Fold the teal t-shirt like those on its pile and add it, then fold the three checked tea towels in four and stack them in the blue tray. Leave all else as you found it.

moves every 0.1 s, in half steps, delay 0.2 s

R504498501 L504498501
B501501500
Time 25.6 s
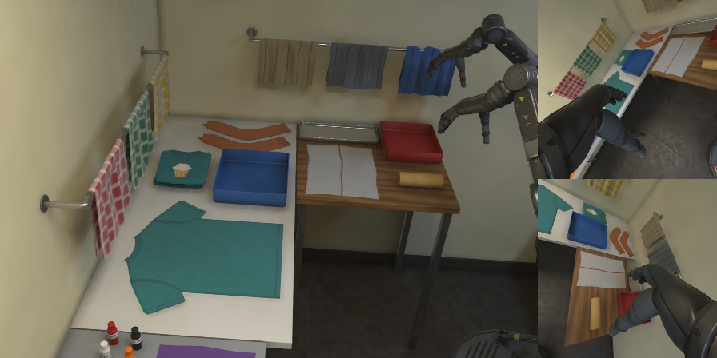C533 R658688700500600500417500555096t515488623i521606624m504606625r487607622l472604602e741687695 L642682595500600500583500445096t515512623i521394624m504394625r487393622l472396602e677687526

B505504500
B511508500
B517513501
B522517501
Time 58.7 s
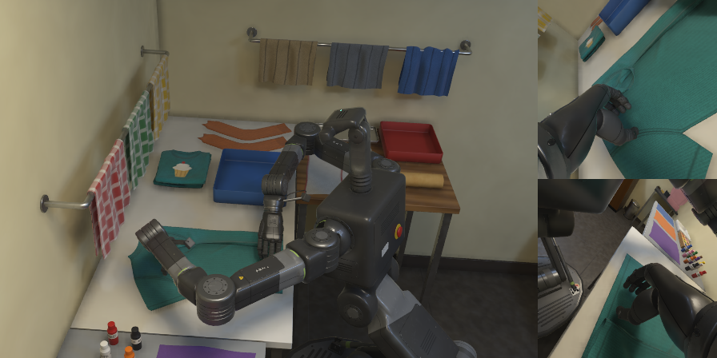C533 R518800600500600497494497400038t515520624i521573625m504573625r488574622l472576609e545748697 L434800582496600498490497401039t515480625i521426625m504427625r488426622l472424609e479751499

R502470456502504500500 L499466453
R503478452502504500500 L497476449502504502500
R501486451500504500500e474476456 L496486446
R501490453 L496490446500504500500
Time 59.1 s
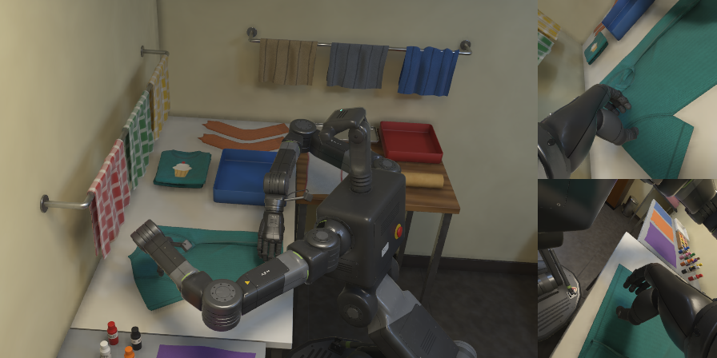C533 R518794592500600500491500400038t515520624i521573625m504573625r488574622l472576609e539741690 L433793574494600500487499401039t515480625i521426625m504427625r488426622l472424609e483750494

R501496460500504500500 L497494451
R503496464 L498494457498504500500
R502496470 L501496464
R502496476498502502500 L501496472
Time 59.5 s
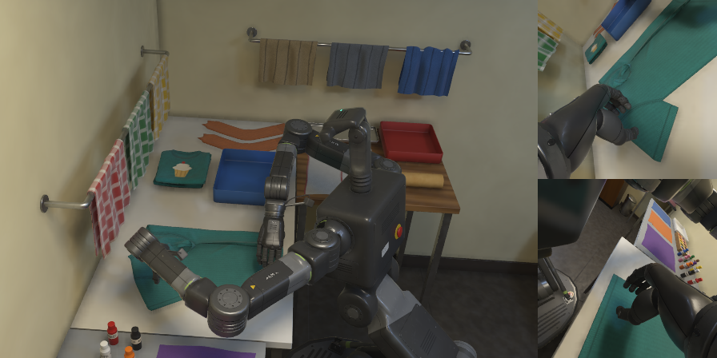C533 R518792583501600500489500401038t515520624i521573625m504573625r488574622l472576609e535738682 L432791563493600501485500401039t515480625i521426625m504427625r488426622l472424609e487750490

R503498486 L501498482
hold
hold
hold
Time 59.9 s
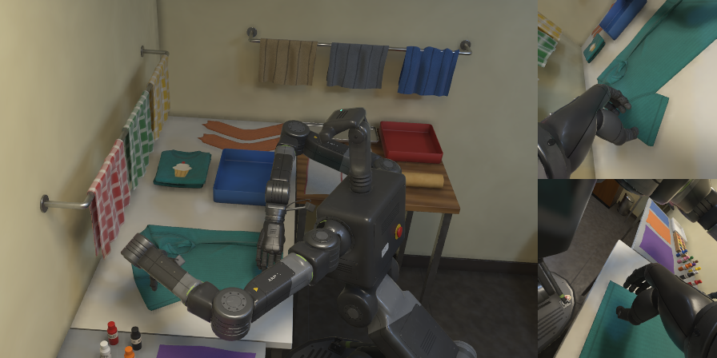C533 R517791577500600500487500401038t515520624i521573625m504573625r488574622l472576609e532737678 L432790556493600500484499401039t515480625i521426625m504427625r488426622l472424609e489750488

R503502494t500504500i500495500m500496500r500495500l500495500 L501502496t500495500i500505500m500505500r500505500l500504500
R503506486500498500500 L498506489500498502500t501489498i500505499m500503499
R504512480t500501500i501500500m500499500l500496500 L495514483502496500500t500498500i500502500m500502500r500502500l500501500
R502516478500496500500t500510498i500496499m500497499 L493520480502496500500t500495499i500503500m500501500r500501500l500502500
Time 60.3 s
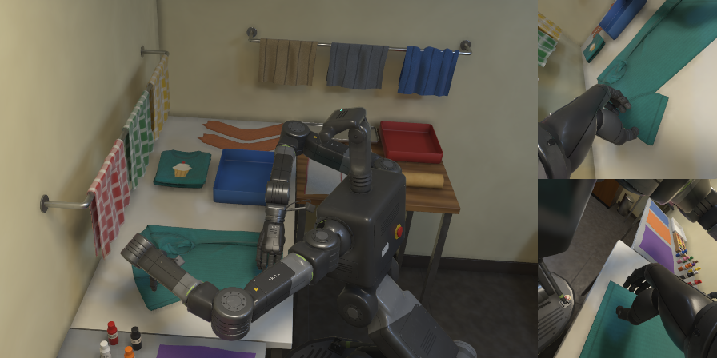C533 R517792577500600500487500401038t515520624i521573625m504573625r488574622l472576609e532737677 L432791556494600500484499401038t515480625i521426625m504427625r488426622l472424609e489750488

R504520478t500501500i500499500m500499500 L495524481500494500500t501485496i500508498m500505499
R503524482500496500500t500507499i499495499m500497499e488526479 L497526485t500498500i500501500m500501500
R502526488t501514496i499491498m500495499e489544484 L496528489500496500500t499505501
R501528492t500498501i500501501m500500501e492558490 L497530493500496498500m500498501
